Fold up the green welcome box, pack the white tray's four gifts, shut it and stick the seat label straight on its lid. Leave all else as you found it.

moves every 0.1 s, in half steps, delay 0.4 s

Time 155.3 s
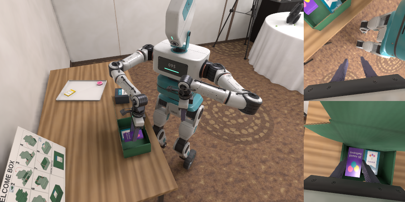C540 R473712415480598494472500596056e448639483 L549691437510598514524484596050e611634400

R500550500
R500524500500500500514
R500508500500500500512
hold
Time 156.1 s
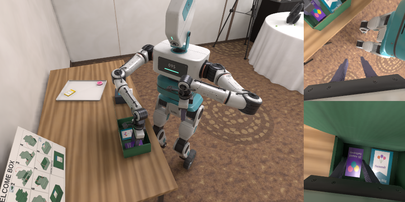C540 R473737415480598494472500596056e450652482 L549691437510599514524484596050e611635400

hold
R500474500
R499444502
R498418504
R497404510502500501504e486446506
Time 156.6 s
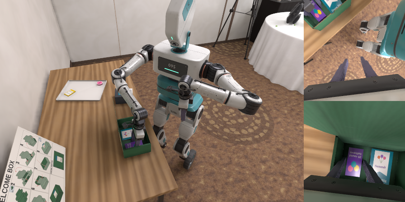C540 R473736415480598494472500596068e450652482 L549691437510598514524484596050e611635400

R494410535505502503500e481446511
R489428565509504504509e470456526
R484456588513504506500e463470535
R479482603514504507514e461486539
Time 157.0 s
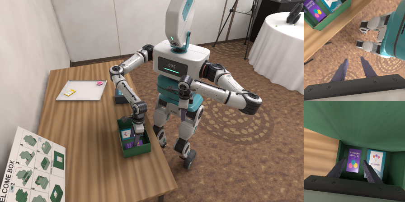C540 R473722416480598494472501596068e448647483 L549691437510598514524484596050e611635400

R478494609516506508500e462490542
R480494610516506508505
R480496610516504508500
R479496612516504508505e474484541
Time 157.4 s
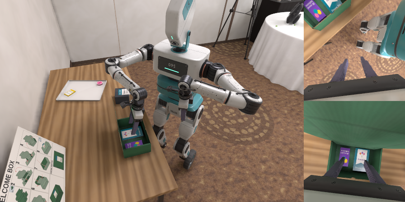C540 R470709431476597500474493596082e441637489 L549691437510598514524484596050e611634400

R479494612516506508500e478464541
R480492610516506508505e479458543
R474494610516506508500e481474544
R467496606516508508500e479470552
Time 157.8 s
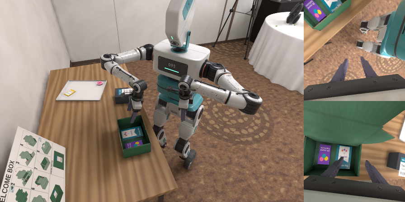C540 R465707455471595511477482596092e433635499 L549691437510598514524484596050e611634400

R450498596512510508500e473474569
R432500582505512507500e473492585
R417502567501514507500
R408504553498516508500
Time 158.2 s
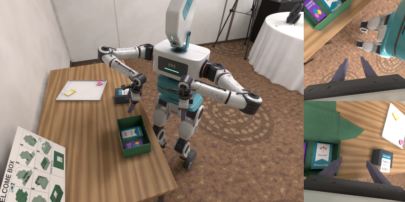C540 R460706479465591522483471594097e428627509 L549691437510598514524484596050e611634400

R404504547496516509500
R404504547496514509500
R404504547496514509500e501516596
R402504546495514511500e507514592
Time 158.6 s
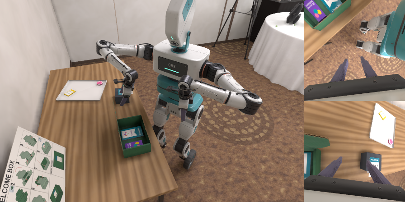C540 R444706496463589527493468595097e421625528 L549691437510598514524484596050e611634400

R401504545495514511500
R401504545496514509500
R402502546496514509500
R402502546495514511500
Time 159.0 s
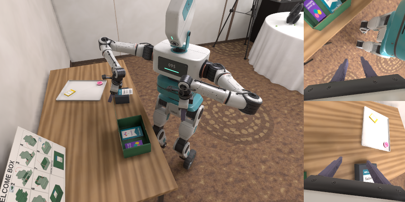C540 R423706506461588528506472596097e420629552 L549691437510598514524484596050e611634400

R401504545495514511500
R401504545495514511500
R401502545495514511500
R401502545495514511500
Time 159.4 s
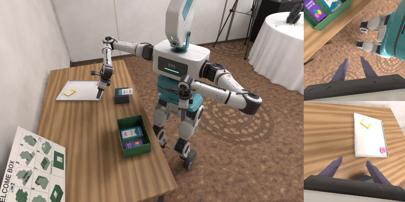C540 R401707517459587529518477595097e423634569 L549691437510598514524484596050e611634400

R401504545495514511500
R401504545493514510500
R401502545493514510500
R402502546495514511500
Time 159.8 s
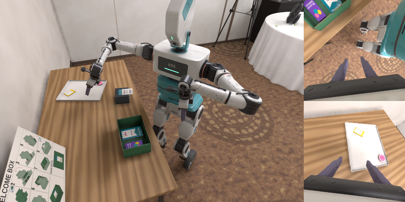C540 R380708527457585530530482594097e426638578 L549691437510599514524484596050e611634400

R401502544495514511500
R401502544495514511500
R401504544496514509500
R402506542494512508500e482490454
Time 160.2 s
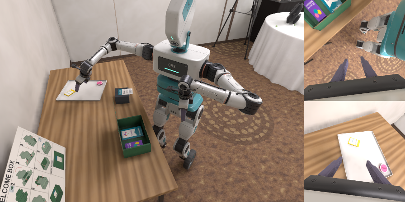C540 R358709538455584531542489590097e427639580 L549691437510599514524484596050e611634400

R410522539493512510500e479494446
R422540533495510511500
R453554520
R482556505
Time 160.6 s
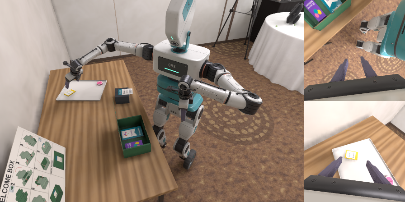C540 R337710548454582534553495585097e425639574 L549691437510599514524484596050e611634400

R495536497499500502500
hold
hold
R500500500
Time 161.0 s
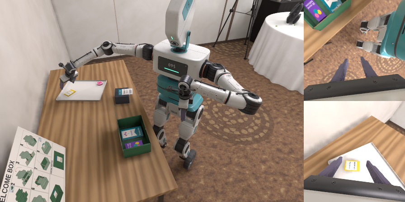C540 R324719555453581534558499582097e421640562 L549691437510598514524484596050e611634400

R500502500
R500510500500498500500
R497520501500496500500
R495530502500494500500
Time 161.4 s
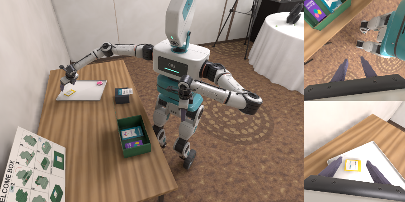C540 R324722554452581534558500582097e420642560 L549691437510599514524484596050e611634400

R494536499500492500500
R494538499500492500500
R496536500500494500500
R497532501500496500500
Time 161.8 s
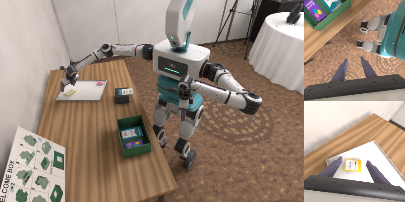C540 R323726555451581533556500583097e420643560 L549691437510598514524484596050e611634400

R501524498
R501512498
hold
R500502500500500500503
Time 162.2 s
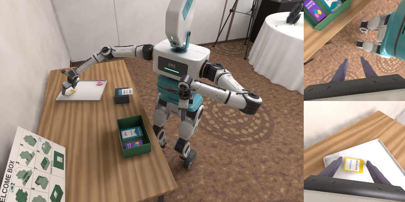C540 R322734555450581531552500585097e420647557 L549691437510598514524484596050e611634400

R500502500500500500464
hold
hold
hold
hold
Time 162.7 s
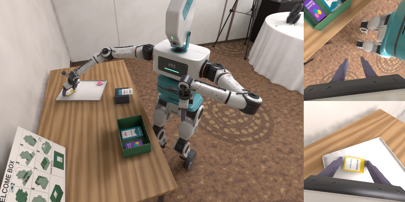C540 R322736554450581530552500586097e420648556 L549691437510599514524484596050e611634400

hold
hold
hold
R499476502
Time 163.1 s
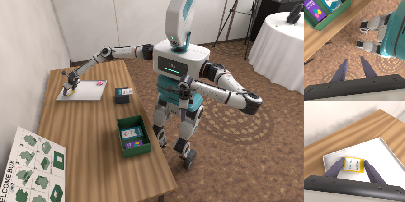C540 R322736554450581530551500586079e420648556 L549691437510598514524484596050e611634400

R502446501
R505416498500500500500
R514406494501498498500
R542420482504494497500
R568444468504490495500
R586468459505490494500
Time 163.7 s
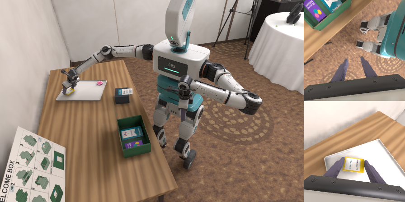C540 R322730554450581530551500586079e420645559 L549691437510598514524484596050e611634400

R592488456507488490500
R596496453507488490500
R598498454507488490500
R598498454507488490500
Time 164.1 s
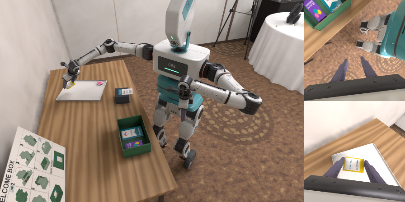C540 R331713550449581529547498588079e424639573 L549691437510598514524484596050e611634400

R599498456507488490500
R599498455507488490500
R598498454507488490500
R598498454507488490500
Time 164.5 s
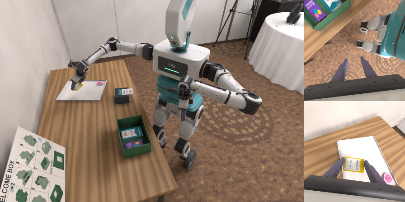C540 R352710540451583528538491592079e428640581 L549691437510598514524484596050e611634400

R598498454505486489500
R599498455505486489500
R599498455507488490500e481484460 Le499500502
R599498455507488490500e480480448
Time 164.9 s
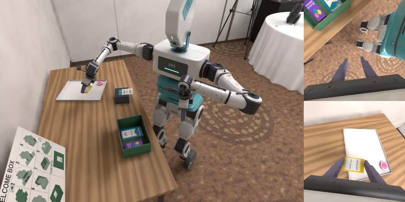C540 R373709530453584528529485595079e428640581 L549691437510598514524484596050e611634400

R598496454507488490500e478478439
R599498455507488490500e478478430
R599496455507488490500
R599496455507486490500
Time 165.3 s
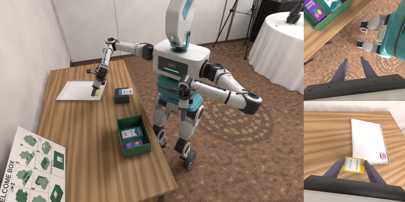C540 R395708520456586527518479596079e425639576 L549691437510598514524484596050e611634400

R599498455507486490500
R599498455507488490500
R599498455507488490500e499480395
R599498455505488489500e513472389
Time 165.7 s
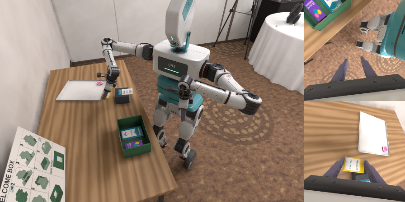C540 R416707509458587527507474596079e421634561 L549691437510598514524484596050e611635400

R598498449505488489500e523464387
R589500440502486492500e538466385
R579504427495486497500e540480393
R559510413487488505500e541496405
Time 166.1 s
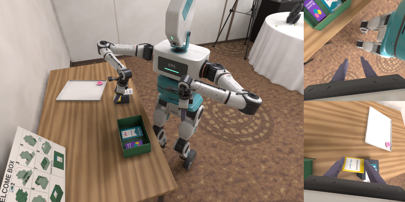C540 R437706499460588527496469595079e419630539 L549691437510598514524484596050e611635400

R538514398480488508500e542502418
R526516390475488510500e543504430
R521516388472488513500e541504438
R516516388471488515500
